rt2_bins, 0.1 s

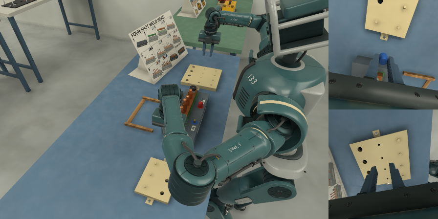R 347 -400 142, 0 0 -100, -100 0 0, 28. L 356 222 105, 0 1 -100, 100 1 0, 20. Base. Camera 184 723 736, 26 -69 -68, -94 -35 -1

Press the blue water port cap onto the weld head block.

0 128 128 128 128 128 128 190 122 113 136 128 128 128 255 128 128 128
